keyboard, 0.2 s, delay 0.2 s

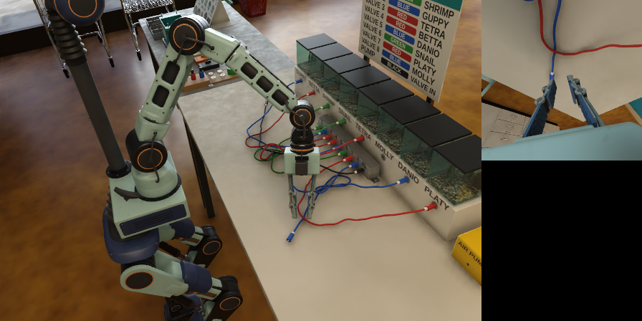R 88 841 782, -5 94 -34, 99 0 -15, 30. Base. Camera 929, -7 63 77, 99 10 0

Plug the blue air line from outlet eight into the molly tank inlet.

> a5 f13 s2 e3
